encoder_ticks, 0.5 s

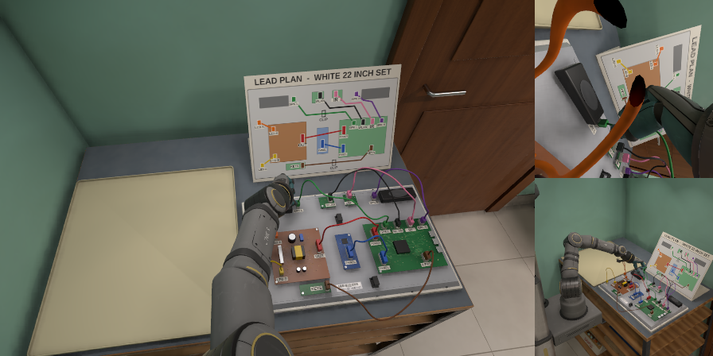R joints -63 55 -61 98 10 18 11, 584 52 925, 6 -51 -86, 100 1 7, 9, tips 12 24 104, 13 55 105, 5 37 62. Torso joints 556. Base. Camera 161 167 1601, 58 -7 -81, -12 -99 0
1330,2670,1358,3159,2159,2252,2178,9,12,24,104,13,55,105,5,37,62,556,0,0,2048

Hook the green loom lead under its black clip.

1402,2445,1411,3126,2165,2381,2065,9,12,25,104,13,55,105,5,37,62,556,0,0,2048
